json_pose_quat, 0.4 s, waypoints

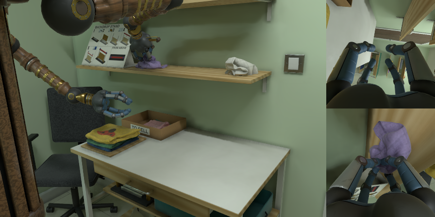R 890 212 458, 66 26 -70, -72 48 -50, 7, tips 0 -13 177, 13 0 176, 0 14 176, -13 0 177. L 604 111 240, 50 -84 -20, 72 27 63, 49, tips 0 34 179, 35 0 179, 0 -34 179, -34 0 179. Base. Camera -358 -878 617, 76 59 -28, 61 -79 -4
{"right": {"position": [0.890, 0.212, 0.458], "rotation": [0.377, -0.503, 0.774, -0.079], "gripper": 0.007, "thumb": [0.000, -0.013, 0.177], "index": [0.013, 0.000, 0.176], "middle": [0.000, 0.014, 0.176], "ring": [-0.013, 0.000, 0.177]}, "left": {"position": [0.604, 0.111, 0.240], "rotation": [0.623, 0.593, 0.499, -0.105], "gripper": 0.049, "thumb": [0.000, 0.034, 0.179], "index": [0.035, 0.000, 0.179], "middle": [0.000, -0.034, 0.179], "ring": [-0.034, 0.000, 0.179]}, "base": [0.000, 0.000, 0.000]}

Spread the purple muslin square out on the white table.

{"right": {"position": [0.862, 0.198, 0.482], "rotation": [0.394, -0.488, 0.774, -0.090], "gripper": 0.000, "thumb": [0.000, 0.007, 0.164], "index": [-0.014, 0.000, 0.157], "middle": [0.000, -0.015, 0.157], "ring": [0.017, 0.000, 0.156]}, "left": {"position": [0.604, 0.111, 0.239], "ring": [-0.033, 0.000, 0.179]}}
